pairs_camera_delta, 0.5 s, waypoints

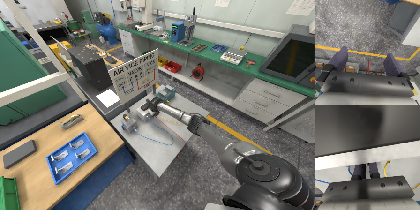R -36 84 909, -11 55 82, 69 -56 47, 12. L -405 321 147, 0 64 77, 69 -56 47, 94. Base. Camera 1652, 0 -64 -77

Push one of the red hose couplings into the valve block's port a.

R: position x=+1 y=+0 z=-2 rotation rx=+0.2 ry=-0.2 rz=+0.1 grip=-12 | L: position x=+0 y=+0 z=+0 | base forward=+0 left=+0 turn_left=+0.0
